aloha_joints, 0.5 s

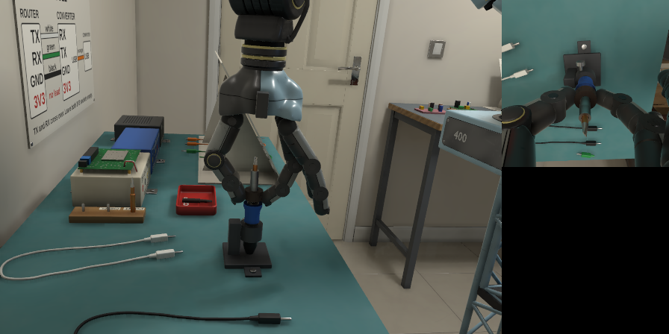R joints 40 41 61 122 130 -48 62, 594 69 961, 0 0 -100, -98 17 0, 20, tips 0 -23 175, 30 95 177, 0 21 177, -30 95 176. Torso joints 521. Camera 717 628 1186, -19 -93 -31, -98 18 6
[0.704, 0.707, 1.057, 2.126, 2.269, -0.834, 1.078, 0.13, 0.000, -0.023, 0.175, 0.030, 0.095, 0.177, 0.000, 0.021, 0.177, -0.030, 0.095, 0.176, 0.521]

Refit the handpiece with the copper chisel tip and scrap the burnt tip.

[0.562, 0.579, 0.846, 2.128, 2.463, -0.717, 1.894, 0.04, 0.000, -0.005, 0.168, 0.030, 0.094, 0.177, 0.000, -0.008, 0.164, -0.030, 0.096, 0.176, 0.521]
